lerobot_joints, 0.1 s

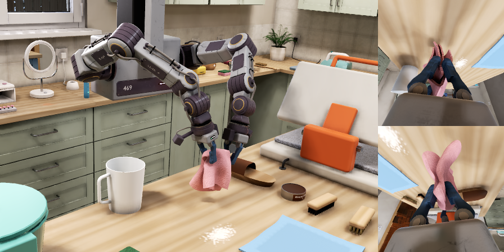R joints 120 4 38 84 25 -28 -91, 471 -45 159, 14 25 -96, -99 1 -14, 9. L joints 110 11 48 81 33 -26 -102, 467 48 130, 8 -33 -94, 100 -1 9, 3. Torso joints 686. Base. Camera 1371 -933 671, -71 63 -31, 65 76 6
{"right_j1.pos": 120.1, "right_j2.pos": 4.1, "right_j3.pos": 38.1, "right_j4.pos": 83.9, "right_j5.pos": 25.0, "right_j6.pos": -27.7, "right_j7.pos": -90.6, "right_grip.pos": 12, "left_j1.pos": 110.1, "left_j2.pos": 11.0, "left_j3.pos": 47.5, "left_j4.pos": 80.5, "left_j5.pos": 32.8, "left_j6.pos": -25.9, "left_j7.pos": -101.8, "left_grip.pos": 5, "t1.pos": 686.3, "forward.pos": 0.0, "left.pos": 0.0, "turn_left.pos": 0.0}

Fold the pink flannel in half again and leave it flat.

{"right_j1.pos": 120.1, "right_j2.pos": 4.1, "right_j3.pos": 38.1, "right_j4.pos": 83.7, "right_j5.pos": 25.0, "right_j6.pos": -28.0, "right_j7.pos": -90.6, "right_grip.pos": 7, "left_j1.pos": 111.1, "left_j2.pos": 10.2, "left_j3.pos": 47.3, "left_j4.pos": 80.8, "left_j5.pos": 33.8, "left_j6.pos": -25.9, "left_j7.pos": -101.4, "left_grip.pos": 1, "t1.pos": 686.3, "forward.pos": 0.1, "left.pos": -0.1, "turn_left.pos": 0.0}
